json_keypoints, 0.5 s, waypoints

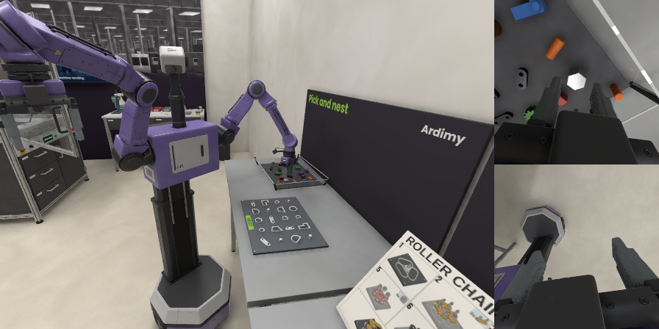R 350 -472 1369, 0 0 -100, 0 -100 0, 94. L 313 524 943, 0 -1 -100, 10 -99 1, 42. Base. Camera 996 -501 1515, -65 65 -39, 70 71 1
{"right": {"points": [349.4, -471.4, 1488.9, 349.6, -414.5, 1368.9, 349.5, -528.5, 1368.9]}, "left": {"points": [313.4, 524.7, 1063.4, 316.4, 493.1, 943.6, 310.2, 554.9, 943.3]}, "base": [0.0, 0.0, 0.000]}

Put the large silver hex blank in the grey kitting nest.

{"right": {"points": [349.6, -471.8, 1488.7, 349.8, -414.8, 1368.7, 349.7, -528.8, 1368.7]}, "left": {"points": [312.8, 525.4, 1030.6, 315.5, 493.7, 910.8, 309.8, 555.6, 910.4]}, "base": [0.1, 0.0, 0.000]}
